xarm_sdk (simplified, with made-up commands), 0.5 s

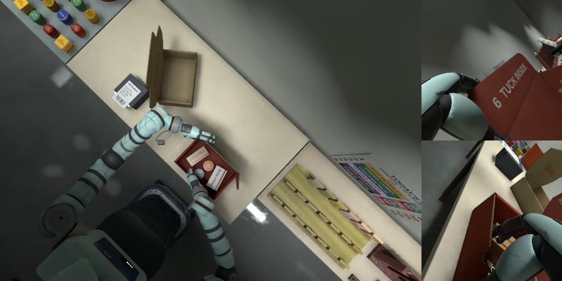R 470 -3 847, 5 0 -100, 36 93 2, 77, tips 12 -5 104, 18 84 106, 3 84 105. L 629 77 1030, 21 -60 -78, -44 65 -62, 76, tips 13 5 105, 18 -84 105, 3 -84 105. Base. Camera 587 -2 2084, 5 6 -100, 69 -72 0
right.set_servo_cartesian([470.4, -3.3, 847.0, 179.0, 2.7, 158.6])
right.set_gripper_position(807)
right.move_thumb(12.5, -5.1, 104.2)
right.move_index(18.0, 83.7, 105.5)
right.move_middle(3.1, 84.2, 104.9)
left.set_servo_cartesian([628.7, 76.7, 1030.1, -141.4, -7.2, -151.7])
left.set_gripper_position(800)
left.move_thumb(13.4, 4.6, 105.0)
left.move_index(17.8, -83.8, 105.1)
left.move_middle(3.2, -83.8, 105.3)
base.move(0.0, 0.0, 0.0)

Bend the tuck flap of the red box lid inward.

right.set_servo_cartesian([471.0, -1.0, 846.9, 178.8, 2.7, 165.9])
right.set_gripper_position(806)
right.move_thumb(12.5, -5.2, 104.1)
right.move_middle(2.9, 83.9, 105.0)
left.set_servo_cartesian([624.2, 72.7, 1030.0, -141.2, 1.5, -166.1])
left.set_gripper_position(798)
left.move_thumb(13.2, 4.5, 105.0)
left.move_index(17.7, -84.2, 104.9)
left.move_middle(2.8, -83.5, 105.3)
base.move(0.0, -0.1, 0.0)
